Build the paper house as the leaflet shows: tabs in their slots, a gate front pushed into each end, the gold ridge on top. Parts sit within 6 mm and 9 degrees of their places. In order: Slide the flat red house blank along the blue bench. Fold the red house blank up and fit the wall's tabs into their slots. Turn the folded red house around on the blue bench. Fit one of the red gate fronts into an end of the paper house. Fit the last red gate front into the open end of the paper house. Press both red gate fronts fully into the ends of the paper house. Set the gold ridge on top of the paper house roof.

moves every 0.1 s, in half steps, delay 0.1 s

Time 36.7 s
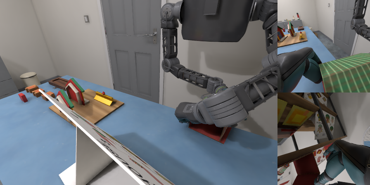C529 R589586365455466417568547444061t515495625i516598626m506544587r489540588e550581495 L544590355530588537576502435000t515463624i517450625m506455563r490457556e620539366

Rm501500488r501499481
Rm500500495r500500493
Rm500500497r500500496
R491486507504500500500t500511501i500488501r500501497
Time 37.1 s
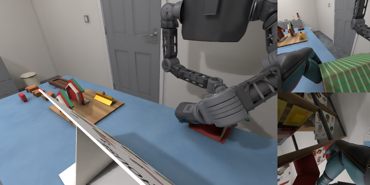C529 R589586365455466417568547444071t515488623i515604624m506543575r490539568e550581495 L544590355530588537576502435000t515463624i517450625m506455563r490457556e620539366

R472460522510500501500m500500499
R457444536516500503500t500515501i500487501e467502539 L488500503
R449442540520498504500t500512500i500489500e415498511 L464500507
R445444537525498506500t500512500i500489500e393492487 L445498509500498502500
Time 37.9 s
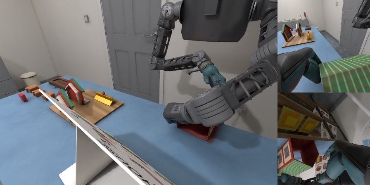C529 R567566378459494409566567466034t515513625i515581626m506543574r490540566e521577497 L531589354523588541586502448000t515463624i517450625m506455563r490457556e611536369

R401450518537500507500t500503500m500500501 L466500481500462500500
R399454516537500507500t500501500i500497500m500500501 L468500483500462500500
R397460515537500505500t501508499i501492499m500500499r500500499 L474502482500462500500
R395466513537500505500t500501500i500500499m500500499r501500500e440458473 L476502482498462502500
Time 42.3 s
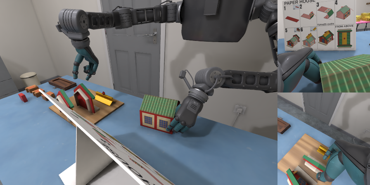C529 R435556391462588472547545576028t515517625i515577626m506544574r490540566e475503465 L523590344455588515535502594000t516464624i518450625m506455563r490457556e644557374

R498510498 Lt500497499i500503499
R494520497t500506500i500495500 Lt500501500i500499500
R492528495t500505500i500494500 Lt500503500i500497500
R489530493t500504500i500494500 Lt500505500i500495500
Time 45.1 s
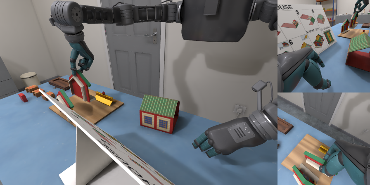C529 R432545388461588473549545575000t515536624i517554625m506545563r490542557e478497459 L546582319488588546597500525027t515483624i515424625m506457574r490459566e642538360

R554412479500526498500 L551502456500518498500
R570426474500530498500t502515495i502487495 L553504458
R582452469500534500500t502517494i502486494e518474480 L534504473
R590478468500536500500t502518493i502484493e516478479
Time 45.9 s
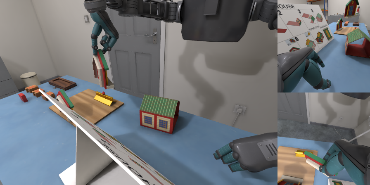C529 R467528376454588493578545544000t515537624i516554624m506545563r490543556e486488450 L555583311492588546598500517027t515483624i515424625m506457574r490459566e640535358

R603500463498534496500e524504470
R601502464498536496500e526504470
R599500464498536498500
R601500462500534498500
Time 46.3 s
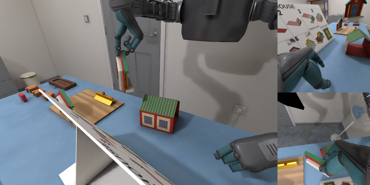C529 R488528369454589504587544523000t515537624i516554624m506545563r490543556e492489444 L555583311492588546598500517027t515483624i515424625m506457574r490459566e640534358

R601500462500534498500
R601502464498534498500
R599502464498534498500e540498471
R599506464500532498500e547496466
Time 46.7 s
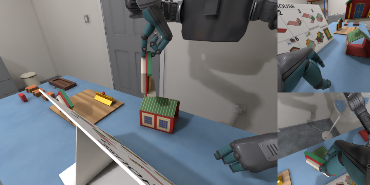C529 R510529362457589515590543500000t515537624i516554624m506545563r490543556e500490437 L555583311492588546598500517027t515483624i515424625m506457574r490459566e640535358

R599506464500532498500
R599508464498534498500e548496472
R592514466498536498500e546490474
R582522469498532500500
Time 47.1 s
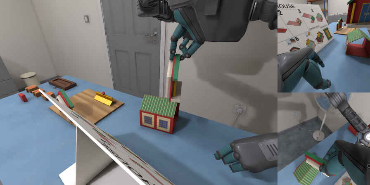C529 R531531355463589525588543478000t515537624i516554624m506545563r490543556e511489431 L555583311492588546598500517027t515483624i515424625m506457574r490459566e640535358

R568548474498520500500
R555578481
R533596489
R514600495
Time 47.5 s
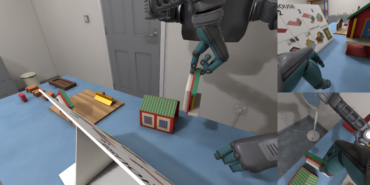C529 R543545351465589528585543470000t515537624i516554624m506545563r490543556e517496427 L555583311492588546598500517027t515483624i515424625m506457574r490459566e640535358

R496592500
R488580505
R485564507
R485548507
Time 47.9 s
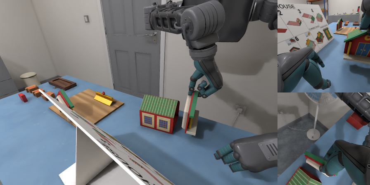C529 R541562352465589528585543470000t515537624i516554624m506545563r490543556e515505428 L555583311492588546598500517027t515483624i515424625m506457574r490459566e640535358

R488526503
hold
hold
hold
R497506508502502500500
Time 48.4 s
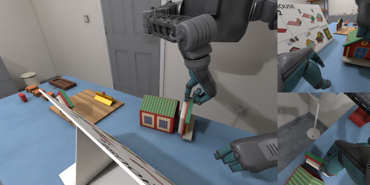C529 R540566352465590528585543470000t515537624i516554624m506545563r490543556e514507429 L555583311492588546598500517027t515483624i515424625m506457574r490459566e640535358

R491512515
R483512515502502502500
R481506510502500504500
R486502505502500506500
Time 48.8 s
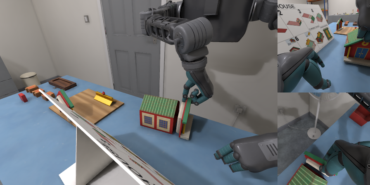C529 R537568355465589530585544470000t515537624i517554624m506545563r490543556e511508430 L555583311492588546598500517027t515483624i515424625m506457574r490459566e640535358

R492500503502500506500
R496502502502500506500
hold
R498502500
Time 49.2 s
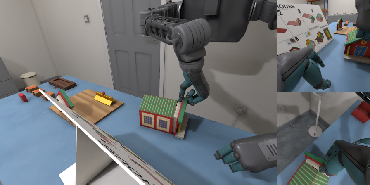C529 R536568355461587531583548471000t515537624i517554624m506545563r490543556e512507430 L555583311492588546598500517027t515483624i515424625m506457574r490459566e640535358

hold
Rt504521491i503483493
hold
R502500500t503516494i502487495
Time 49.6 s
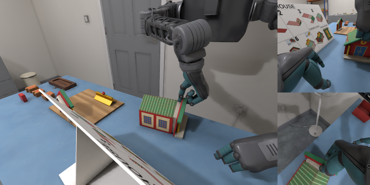C529 R535568355461587531583548471000t516537624i517554625m506545563r490543556e512507430 L555583311492588546598500517027t515483624i515424625m506457574r490459566e640535358

Rt501505498i501495498
R504502500t500499500i500501500
R504502498t500497500i500503500
R504500498t500496500i499505500
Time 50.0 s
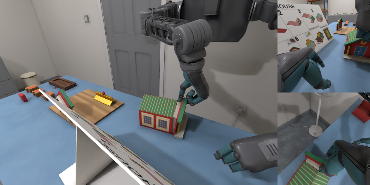C529 R536568355461587531583548471000t516535624i517555625m506545563r490543556e512507430 L555583311492588546598500517027t515483624i515424625m506457574r490459566e640535358

R504500498t500483500i499519500m500499505r500498504
R504500498t500480500i499520500m500499504r500499505
R504498498t499485500m500499508r500500506
R504496498t499494500i499506500m500500506r500499506
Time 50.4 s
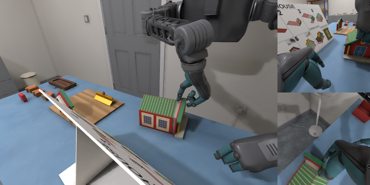C529 R537568355461587531583548471025t516519624i516573625m506544566r490542560e513507429 L555583311492588546598500517027t515483624i515424625m506457574r490459566e640535358

R506494498t500500501m500500506
R506492498m500500504r500498504
R506486498t500501500e505484494
R506476498
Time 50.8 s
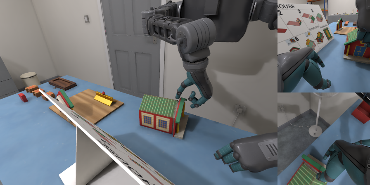C529 R538567354461587531583548471029t515516625i515576625m506544574r490540565e514506429 L555583311492588546598500517027t515483624i515424625m506457574r490459566e640535358

R508454497498502500500
R506438498496508498500
R488444503488518499500
R468462507482526499500
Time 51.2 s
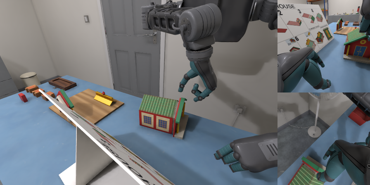C529 R539557354463588530582547466028t515517624i515576625m506544574r490540566e510501431 L555583311492588546598500517027t515483624i515424625m506457574r490459566e640535358

R445476515480530498500
R431480516478532498500
R421484519478532498500e417490569
R419486519478530498500e426492570
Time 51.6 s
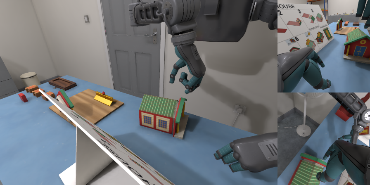C529 R527552356469592524572539442028t515517624i515576625m506544574r490540566e493499442 L555583311492588546598500517027t515483624i515424625m506457574r490459566e640535358

R421490519480530498500e436498570
R427494518480532498500e443502569
R431496516478532498500e449502568
R431498516478530498500e455504566
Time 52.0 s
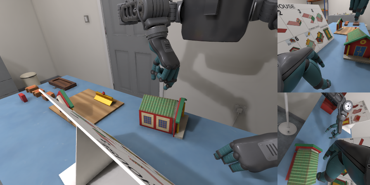C529 R511550360475596515556527422028t515517624i515576625m506544574r490540566e480499456 L555583311492588546598500517027t515483624i515424625m506457574r490459566e640535358

R433498516478530498500e461504563
R433498516478530498500
R433500518480530498500
R433498518480532498500
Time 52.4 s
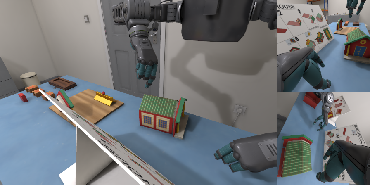C529 R497550362479598505537513408028t515517624i515576625m506544574r490540566e473500470 L555583311492588546598500517027t515483624i515424625m506457574r490459566e640535358

R435498515478532498500
R435498515478530500500
R433498516478530500500
R433498516478530498500e486502551
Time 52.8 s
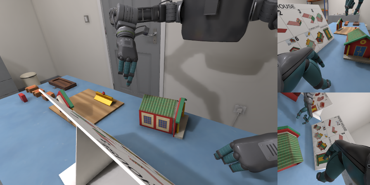C529 R483549365480598494515497401028t515517624i515576625m506544574r490540566e469502481 L555583311492588546598500517027t515483624i515424625m506457574r490459566e640535358

R433498516478532498500e490504545
R435498517478532498500
R435500515478530498500
R435502515480530500500
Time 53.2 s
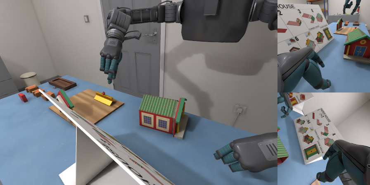C529 R469549368479596483492481402028t515517624i515576625m506544574r490540566e467504491 L555583311492588546598500517027t515483624i515424625m506457574r490459566e640535358

R435502515480532500500
R435500515478532498500
R435500515478530498500
R435500515478530500500
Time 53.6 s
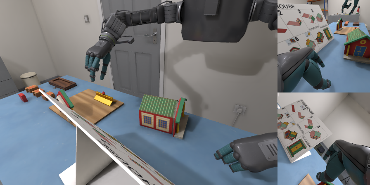C529 R455549371475593474470467411028t515517624i515576625m506544574r490540566e466508497 L555583311492588546598500517027t515483624i515424625m506457574r490459566e640535358

R437502515478532500500e501516516
R437502515478532500500e501512516
R437506515478530498500
R435512515480530498500
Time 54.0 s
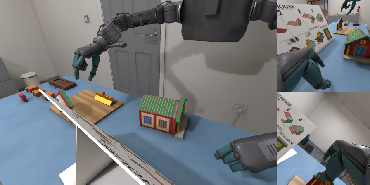C529 R441549374469589466451454426028t515517624i515576625m506544574r490540566e467511500 L555583311492588546598500517027t515483624i515424625m506457574r490459566e640535358

R425522516486522499500
R417528517492510501500
R421528517
R437524513
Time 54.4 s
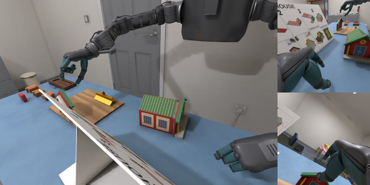C529 R425554377465586462441448438028t515517624i515576625m506544574r490540566e467515501 L555583311492588546598500517027t515483624i515424625m506457574r490459566e640535358

R466514507
hold
R500500500
hold
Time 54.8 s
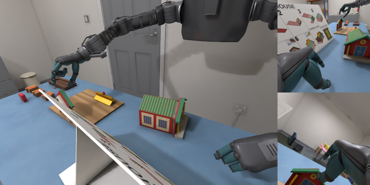C529 R418556378465586462442448438028t515517624i515576625m506544574r490540566e467515501 L555583311492588546598500517027t515483624i515424625m506457574r490459566e640535358

R500502500500502500500t500505500i500496500
R496510498
R492520497i500496500
R487528493t500504500i500496500
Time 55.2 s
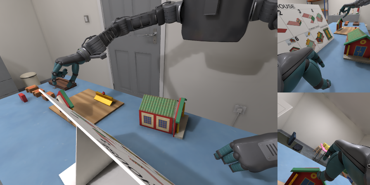C529 R417558378464586462441448438022t515521624i515573625m506544574r490540566e468516500 L555583311492588546598500517027t515483624i515424625m506457574r490459566e640535358

R487532491t500504500
R489530489t500504500i500496500e502506480
R489524491t500504500i500496500
R491516493t500504500
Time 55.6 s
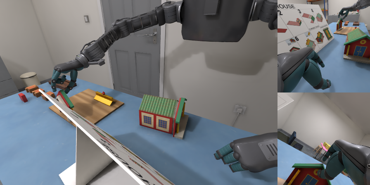C529 R415564376464585462441448438016t515525624i515569625m506544574r490540566e468518496 L555583311492588546598500517027t515483624i515424625m506457574r490459566e640535358

R496512496t500504500i500496500
Rt500504500i500496500
Rt500504500
Rt500504500i500496500
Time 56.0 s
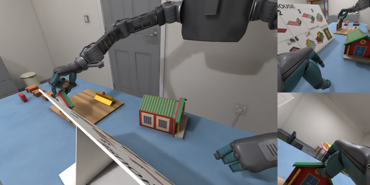C529 R414566376464586462441448438009t515530624i515565625m506544574r490540566e468519495 L555583311492588546598500517027t515483624i515424625m506457574r490459566e640535358

Rt499504500i500496500
Rt499504500i500496500
Rt500504500i501496500
Rt500504500i500496500
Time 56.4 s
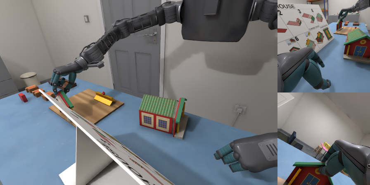C529 R414566376464585462441448438002t515535624i516560625m506544574r490540566e468519495 L555583311492588546598500517027t515483624i515424625m506457574r490459566e640535358

Rt500505500i500496500
Rt500504499i500496499
Rt501512495i502488495m500500498r500501498
Rt503520491i504480491m500500497r500500497
Rt503521491i504480491m500500497
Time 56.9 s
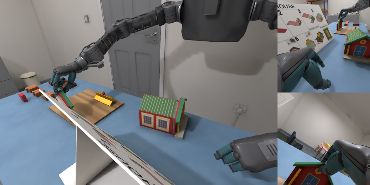C529 R414566376464585462441448438000t515538624i516557625m506544573r490540565e468519495 L555583311492588546598500517027t515483624i515424625m506457574r490459566e640535358

R502496500t502518493m500500497r500500497
R510480499t502516494m500500497r500500497
R520462500m500500497
R538462503500490500500i498481491m500500497r500501497
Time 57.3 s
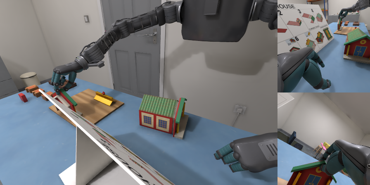C529 R416563375464585462441448438000t515541623i522556625m506544569r490540561e468518496 L555583311492588546598500517027t515483624i515424625m506457574r490459566e640535358

R552476504500478500500t502509497i496487495m500500497
R553488506500470500500t503503499i496492497m500500497r500501497
R545494504498464500500t504505498m500500497r500501497
R536496503498462498500t504508498i501490497m500500497
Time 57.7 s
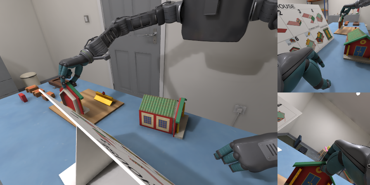C529 R426558376471585457452448430000t515539623i516557625m506544566r490541558e467515503 L556583311492588546598500517027t515483624i515424625m506457574r490459566e640535358

R536498503498462498500t503510497i502490496m500501498r500501498
R536498503498460500500t503512496i502488495r500501499
R538500503500460500500t503514495i503485494m500501499
R534496501498464498500t503516494i503483493
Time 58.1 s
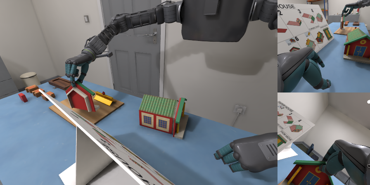C529 R435558376485585449474447420000t516539623i516556624m507545563r490543556e466506505 L555583311492588546598500517027t515483624i515424625m506457574r490459566e640535358

R528496502498468498500t503518493i503482492
R528500504500468500500e502432472
R531500505500466500500t503517493
R537504505500462498500
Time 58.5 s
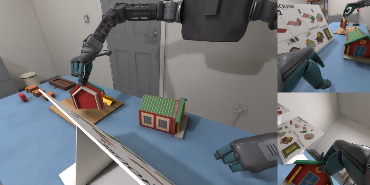C529 R442557376498584445494445416000t516540623i516556624m507545563r490543556e466493501 L555583311492588546598500517027t515483624i515424625m506457574r490459566e640535358

R538500503500460498500e502488476
R538500501500460500500e500506480
R536504503500462500500e501512482
R536500501500462498500e500518476
